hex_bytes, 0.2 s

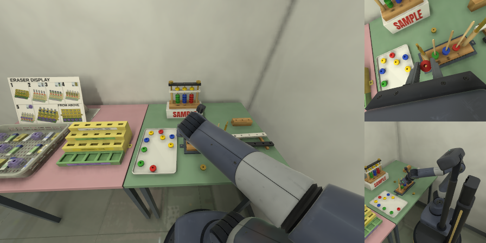R 43 394 379, 5 76 64, 100 1 -9, 29. Base. Camera 539, 0 65 76, 100 0 0

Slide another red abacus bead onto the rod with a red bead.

9119EF78B800800800C5A800800800
